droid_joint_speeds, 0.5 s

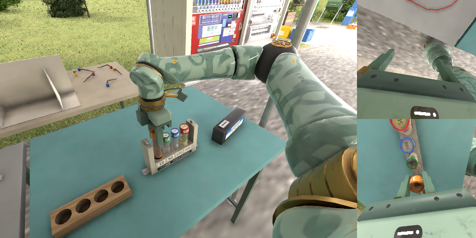R joints 114 55 -104 110 -116 102 -60, 485 -268 136, 0 1 -100, -99 15 0, 30. L joints 31 134 -14 112 164 -102 38, 338 460 323, 0 0 -100, 0 -100 0, 110. Torso joints 251. Base. Head -44 38. Camera 166 -60 499, 57 -55 -61, -69 -72 0

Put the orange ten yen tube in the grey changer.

[-0.05, 0.01, -0.01, 0.00, -0.02, -0.06, 0.03, 0.78, 0.00, 0.00, 0.00, 0.00, 0.00, 0.00, 0.00, 0.00, 0.000, 0.000, 0.000, 0.000, 0.00, 0.00]
